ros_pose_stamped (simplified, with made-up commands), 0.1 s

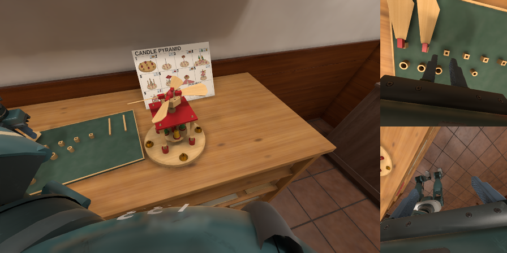R 387 -286 535, 0 0 -100, 0 -100 0, 110. L 214 756 101, 11 10 -99, 67 -74 0, 26. Base. Head 23 46. Camera 103 31 552, 64 27 -72, 39 -92 0
right_pose: {position: {x: 0.3865, y: -0.2859, z: 0.5346}, orientation: {x: -1.000, y: 0.000, z: 0.000, w: 0.000}}
right_gripper: {position: 0.1100}
left_pose: {position: {x: 0.2144, y: 0.7564, z: 0.1015}, orientation: {x: -0.929, y: -0.361, z: -0.072, w: 0.027}}
left_gripper: {position: 0.0258}
base: {forward: 0.0000, left: 0.0000, turn_left: 0.000}
head: {pan: 0.398, tilt: 0.801}

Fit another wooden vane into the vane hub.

right_pose: {position: {x: 0.3866, y: -0.2858, z: 0.5346}, orientation: {x: -1.000, y: 0.000, z: 0.000, w: 0.000}}
left_pose: {position: {x: 0.1878, y: 0.7830, z: 0.0825}, orientation: {x: -0.922, y: -0.377, z: -0.080, w: 0.033}}
base: {forward: 0.0001, left: 0.0000, turn_left: 0.000}
head: {pan: 0.396, tilt: 0.799}
